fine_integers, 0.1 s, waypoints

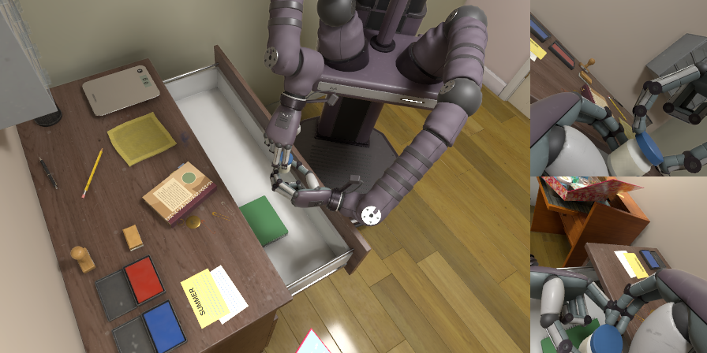R 549 -272 341, 0 0 -100, 98 -21 0, 33, tips 15 14 140, 24 62 140, 7 61 141, -9 37 57, -23 35 52. L 549 -268 295, -71 -71 0, -71 71 0, 33, tips 16 -17 140, 23 -66 140, 7 -66 141, -9 -37 57, -23 -36 52. Camera 1160 -272 1171, -54 -4 -84, -16 98 6
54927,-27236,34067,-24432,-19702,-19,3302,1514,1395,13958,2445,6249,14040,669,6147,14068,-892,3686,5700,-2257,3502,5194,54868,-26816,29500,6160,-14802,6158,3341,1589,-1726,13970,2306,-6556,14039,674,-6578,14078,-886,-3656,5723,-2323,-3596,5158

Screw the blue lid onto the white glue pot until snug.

54933,-27244,33683,-24440,-19703,-10,1877,1621,3364,13668,2268,5314,13752,627,5068,13646,-891,3690,5693,-2254,3458,5241,54879,-26823,29505,6153,-14796,6166,1898,1783,-4415,13274,2131,-5062,13540,630,-5455,13711,-884,-3661,5721,-2326,-3505,5154
